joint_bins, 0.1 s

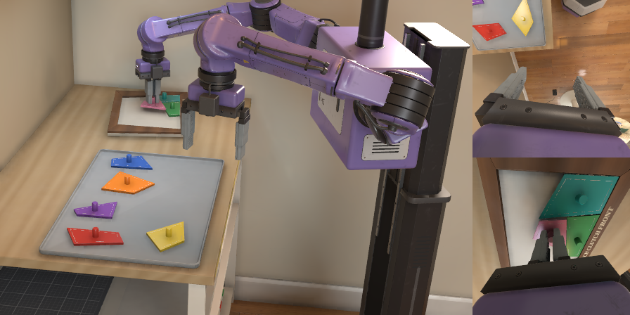R joints 107 72 58 73 -53 -92 -80, 510 -553 845, 0 0 -100, -97 -26 0, 12. L joints 151 61 47 99 75 123 -133, 465 348 1091, 0 0 -100, -87 50 0, 94. Torso joints 689. Camera 681 1650 1685, -18 -89 -42, -98 17 5

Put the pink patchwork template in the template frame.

128 128 128 128 128 129 129 20 128 128 128 128 128 128 128 255 128
